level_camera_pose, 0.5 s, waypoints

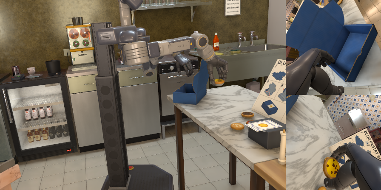R 341 310 1212, 12 98 -14, 76 0 65, 55, tips 15 12 124, 24 81 126, 7 82 125, -10 41 63, -21 40 58. L 253 373 1726, 14 99 10, -55 0 83, 70, tips 15 -4 124, 21 -89 126, 4 -90 125, -13 -90 121, -27 -90 109. Base. Camera 1335, -2 28 96, 100 8 0
R585577553512598486576500565055t500500500i500500500m500500500r500500500l500500500 L563593681514599510445500583070t500500500i500500500m500500500r500500500l500500500 B500500500

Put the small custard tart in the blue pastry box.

R576558573512599488570500572052t500502500i500499500m500499500r500500501 L563593681514598510445500583070i500501500r500501500
